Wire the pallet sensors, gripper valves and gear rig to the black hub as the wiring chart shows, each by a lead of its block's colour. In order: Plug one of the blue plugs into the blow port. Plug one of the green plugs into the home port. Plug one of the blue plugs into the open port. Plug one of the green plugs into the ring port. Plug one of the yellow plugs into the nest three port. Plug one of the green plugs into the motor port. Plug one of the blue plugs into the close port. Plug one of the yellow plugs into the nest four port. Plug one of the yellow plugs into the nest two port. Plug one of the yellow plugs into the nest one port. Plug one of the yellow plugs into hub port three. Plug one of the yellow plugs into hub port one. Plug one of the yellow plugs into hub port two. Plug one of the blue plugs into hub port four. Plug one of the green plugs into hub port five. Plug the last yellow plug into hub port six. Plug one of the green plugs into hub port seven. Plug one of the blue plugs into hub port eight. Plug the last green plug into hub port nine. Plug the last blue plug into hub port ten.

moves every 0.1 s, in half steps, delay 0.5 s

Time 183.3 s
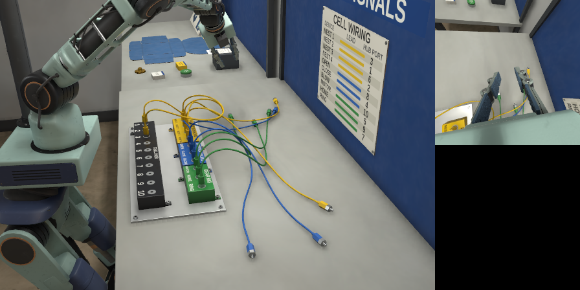C527 R507619654518573566593465513040e465553528

R557600526519508520500
R537588518511506514500
R523566511506504507500e500566525
R510538508
hold
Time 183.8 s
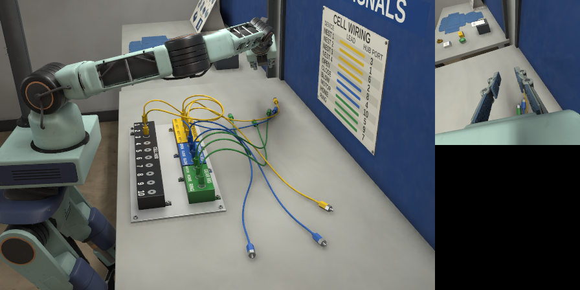C527 R535633664509556583600491496040e479591536

R499502502
hold
hold
hold
hold
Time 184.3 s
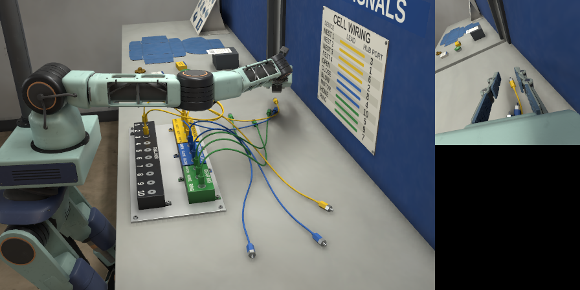C527 R543650668506550586600501492040e480606542

hold
Re500480502
Re500458510
R498500500
Re499454515
Re499450515
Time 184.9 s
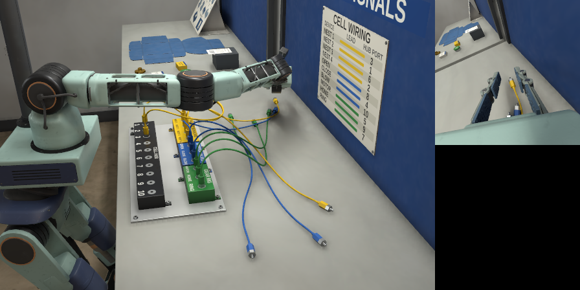C527 R543650668507550586600500492040e480606542

Re497410531
R504498499e495428532
Re496460526
Re495468524
Re492462528
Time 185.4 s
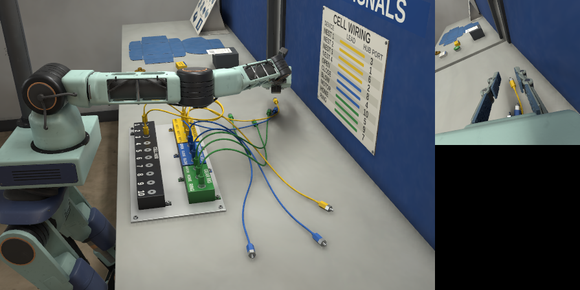C527 R542650668506550586600501492040e480600543

R498500500e492466528
Re491468531
Re489470533
R500500500e489474533
Re488476536
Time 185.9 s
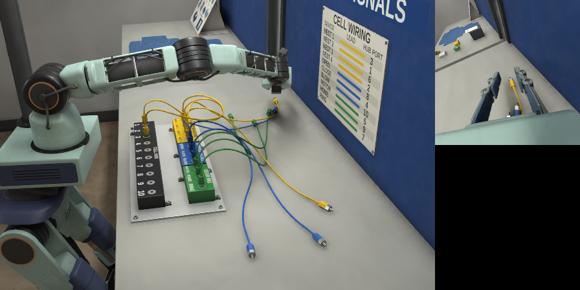C527 R543650668507550586600500492040e478586550

R500500500e486476538
Re487480540
R500502500e485484542
Re486488536
hold
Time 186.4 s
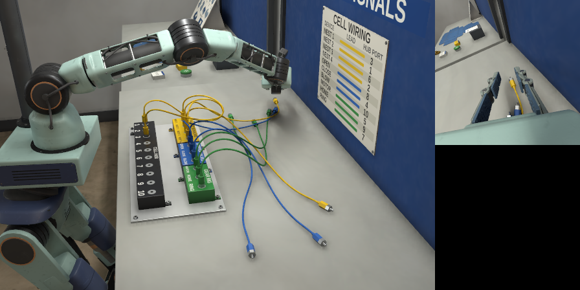C527 R543650668507550586600500492040e475578559

R500500500
hold
hold
R503520503500498500490
R507542504
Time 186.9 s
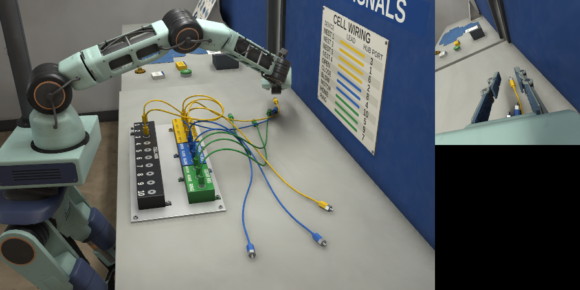C527 R543650668507550587600500492040e472574567

R507556504
R505550503
R500538502
R500526502
R500514500
hold
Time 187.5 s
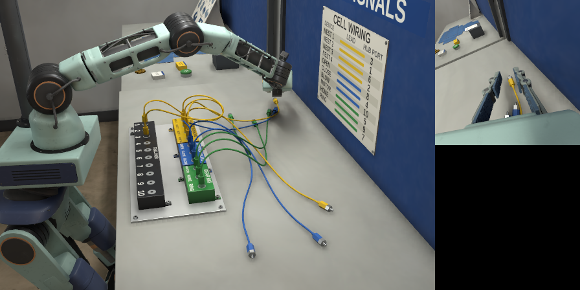C527 R544657669506550586600500493030e473581569

hold
hold
R500502500499500502490
R500504500499500502490
R498504500500500500471
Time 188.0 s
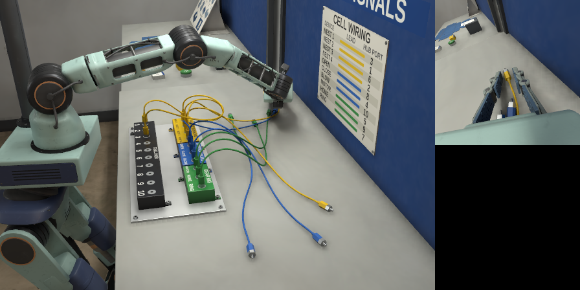C527 R544663669506550587600500493030e474586569

R498504500
hold
hold
hold
hold
Re503504495
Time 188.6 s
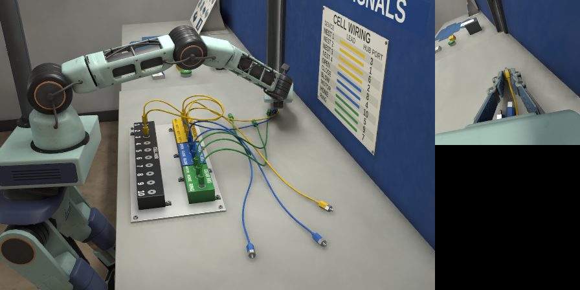C527 R545663669507549587600500493016e474586569

Re509510477
Re513516466
R498502500e514518462
Re513520466
Re513526466
Re511528467
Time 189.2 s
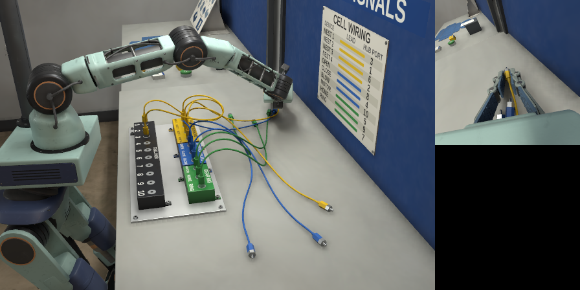C527 R545663669506550587600500493015e475587567

Re509530467
R500500500e510532473
Re506530474
Re507534478
R502500501e504534481
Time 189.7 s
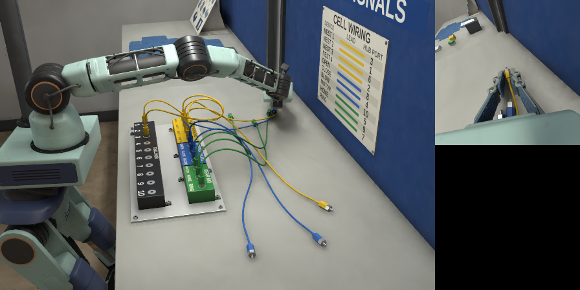C527 R544663669506550586600500493015e478592558

hold
hold
hold
R502498500
hold
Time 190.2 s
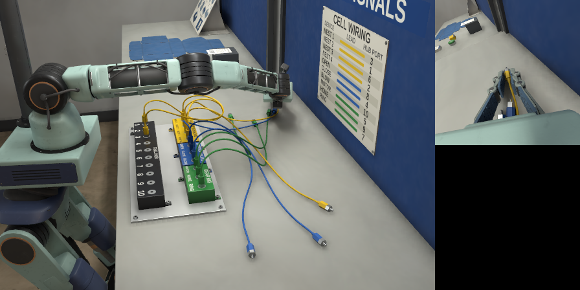C527 R544664669506550586600501493015e479600551

hold
hold
hold
R497478497
R492454494500500498500e505502462
R480428486497500497500
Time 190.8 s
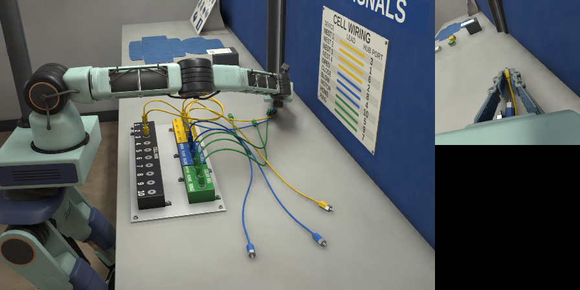C527 R545663669506550586600500493015e479601551

R468414479497498495500e502482428
R450404471491496486500e498496412
R441406460485496479500e497508415
R433404458480492474500e489446433
R432406456475490471500e477382452
R426410458468488468500e464360469
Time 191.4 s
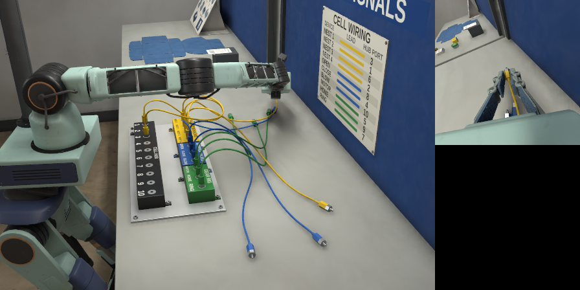C527 R540650667507551585600498493015e480596540

R426414456466488467500e453362482
R419424451462486468500e442366487
R411438445460484468500e436380490
R404458440458480469500e430392492
R397476438454478470500e427404496
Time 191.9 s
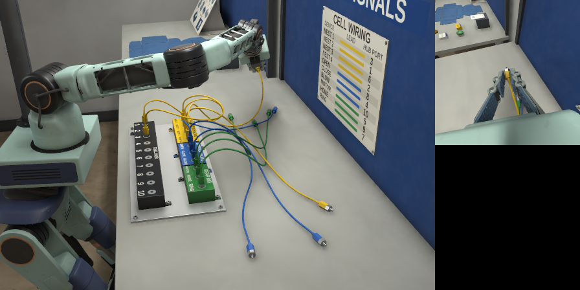C527 R522624655517564575596472502015e475577522

R395490436452478472500e429416504
R390498435451478474500e430426510
R392502435450478479500e436438515
R392504433448476481500e441446520
R392502433449476483500e448454522
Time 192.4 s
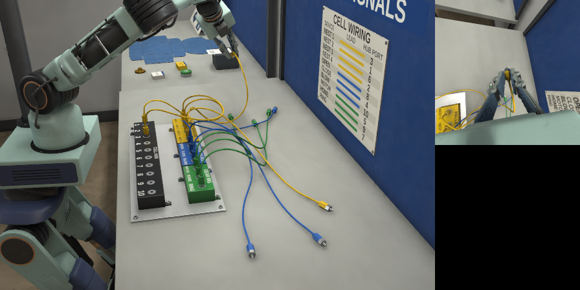C527 R495609639532581549578449535015e456545519

R390502433450476487500e453462525
R392502435451478491500e459470528
R392502435453480492500e466474530
R390502435456482496500e468476532
R390510435459482499500e470478538
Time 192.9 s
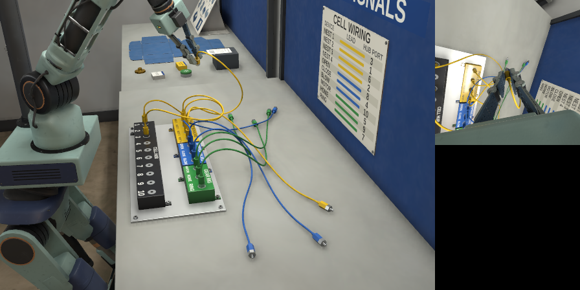C527 R468609623542588522559455568015e439528521

R395532438461484501500e466478547
R410556449466488502500
R439588469476492503500
R466608485487496505500
R489588496495498505500
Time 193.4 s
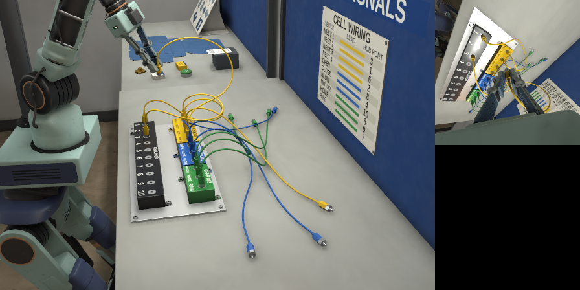C527 R437611604548587493539486591015e429521528

R499554502e430488537
R504540501e464496529
R505538503e509506531
R507538504
R515534505
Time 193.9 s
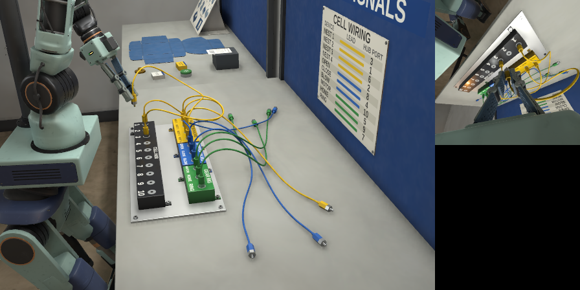C527 R426632598549585482534500594015e407513546

R522530505
R517520504
R509508502
hold
hold
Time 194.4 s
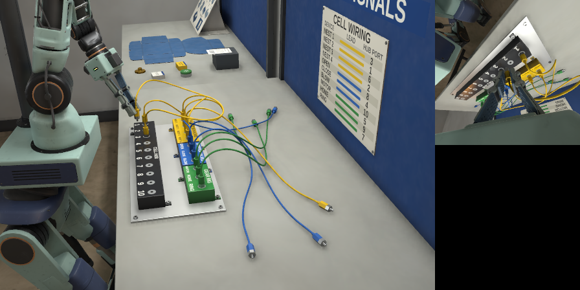C527 R428641598547586482534500594015e411515554

R500500500
hold
hold
hold
hold
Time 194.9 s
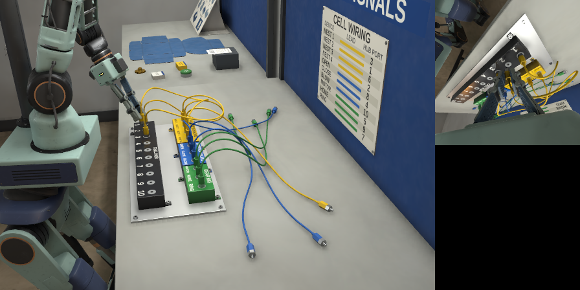C527 R431644599548586483534500594015e415516557

R505504503501500498500
R509508504
R509510504501500498500
R507510503503500497500
R502510500
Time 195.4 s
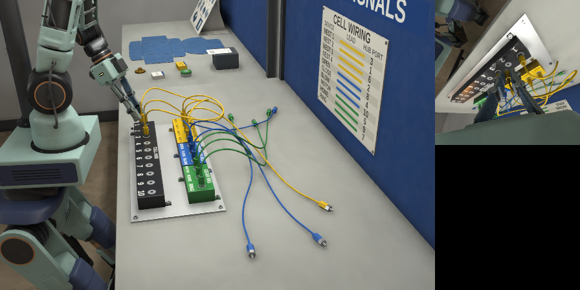C527 R431644599548586483534500594015e415516557

R500510500
R500514500
R500520500
R498522500
R500524500
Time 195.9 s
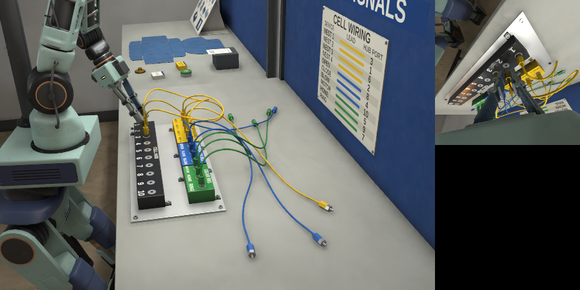C527 R433646599550585484534497594015e418518559

R500522500
R500512500
R498504500
R498498500
R498496500
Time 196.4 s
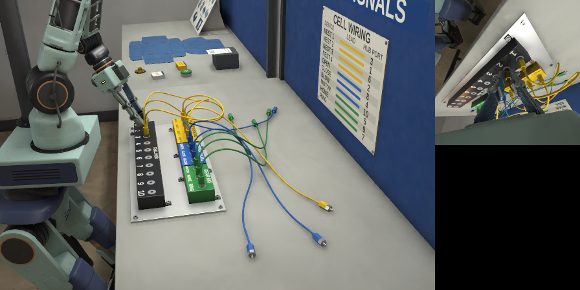C527 R433650600551585484534497594016e422520564

hold
R498494500
hold
hold
R498496500500500498511
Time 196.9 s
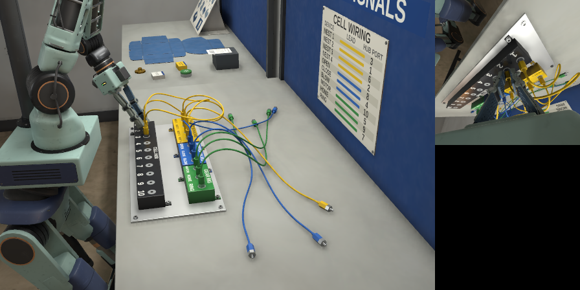C527 R433650600549585484534498594015e421520563

hold
R498496500500500500500
hold
R496492501
R484476504e481490482
R473452508e458478469
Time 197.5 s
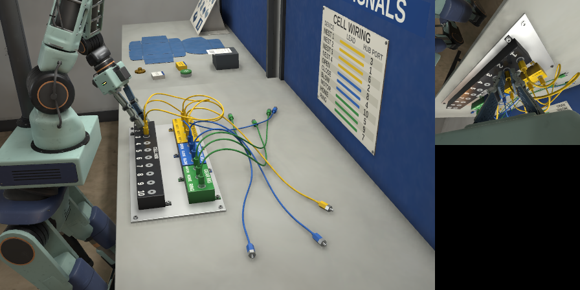C527 R433650600550585484534497594020e421520563

R464432512e428470455
R462432513
R469450509
R479462507e439488475
R483466506e462494478
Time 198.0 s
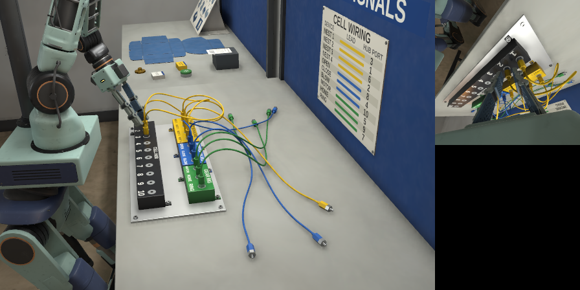C527 R430646600549585484534497594027e416517559

R481466505
R481466505
R475456508
R462432513
R454418515
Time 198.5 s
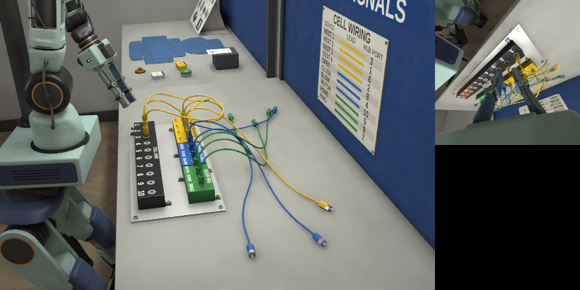C527 R421630603550585485534497594027e397512549

R458426514
R471450509
R486478503
R498496500
hold
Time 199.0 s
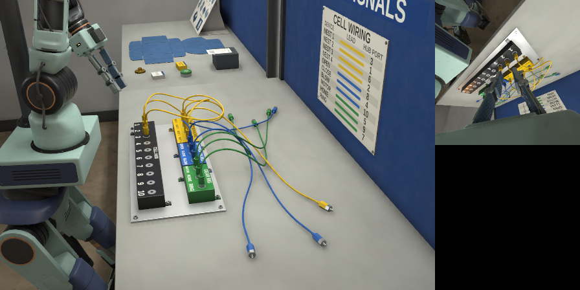C527 R414617606549586485534497594027e410514546

hold
B496500500
B485502500
B469504500
B457506499
